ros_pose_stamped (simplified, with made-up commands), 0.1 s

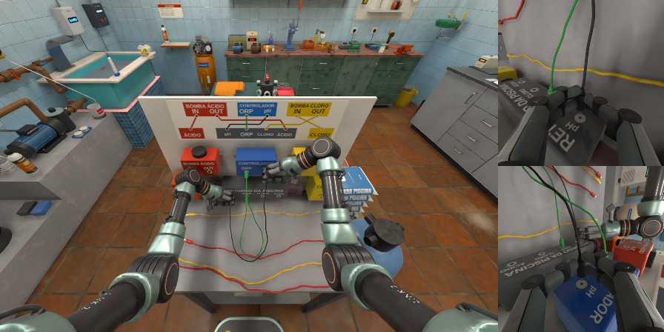R 573 -70 237, 8 71 -70, -3 71 71, 5, tips 0 -12 144, 12 9 145, -12 11 146. L 574 89 68, 8 -57 -82, -1 82 -58, 5, tips 0 12 144, 12 -8 146, -12 -12 146. Base. Head 0 46. Camera 135 0 762, 70 0 -72, 0 -100 0
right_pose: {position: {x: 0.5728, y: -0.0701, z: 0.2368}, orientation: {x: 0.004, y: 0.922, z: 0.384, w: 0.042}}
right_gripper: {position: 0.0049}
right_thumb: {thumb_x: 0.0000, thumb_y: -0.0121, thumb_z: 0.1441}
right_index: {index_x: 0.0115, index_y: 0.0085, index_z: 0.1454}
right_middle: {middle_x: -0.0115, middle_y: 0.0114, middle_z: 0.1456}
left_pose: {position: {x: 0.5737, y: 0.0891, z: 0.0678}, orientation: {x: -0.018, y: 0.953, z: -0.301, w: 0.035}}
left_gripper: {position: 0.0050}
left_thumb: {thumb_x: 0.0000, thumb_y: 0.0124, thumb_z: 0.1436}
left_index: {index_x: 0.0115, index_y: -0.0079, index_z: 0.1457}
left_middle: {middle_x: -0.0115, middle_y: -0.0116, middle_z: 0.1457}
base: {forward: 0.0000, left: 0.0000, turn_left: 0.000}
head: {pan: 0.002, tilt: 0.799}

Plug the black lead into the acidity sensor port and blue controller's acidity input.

right_pose: {position: {x: 0.5804, y: -0.0702, z: 0.2366}, orientation: {x: 0.003, y: 0.923, z: 0.384, w: 0.042}}
right_gripper: {position: 0.0000}
right_thumb: {thumb_x: 0.0000, thumb_y: 0.0191, thumb_z: 0.1243}
right_index: {index_x: 0.0115, index_y: -0.0159, index_z: 0.1320}
right_middle: {middle_x: -0.0115, middle_y: -0.0136, middle_z: 0.1328}
left_pose: {position: {x: 0.5811, y: 0.0890, z: 0.0675}, orientation: {x: -0.018, y: 0.953, z: -0.301, w: 0.035}}
left_gripper: {position: 0.0000}
left_thumb: {thumb_x: 0.0000, thumb_y: -0.0181, thumb_z: 0.1248}
left_index: {index_x: 0.0115, index_y: 0.0169, index_z: 0.1322}
left_middle: {middle_x: -0.0115, middle_y: 0.0131, middle_z: 0.1326}
base: {forward: 0.0002, left: 0.0000, turn_left: 0.000}
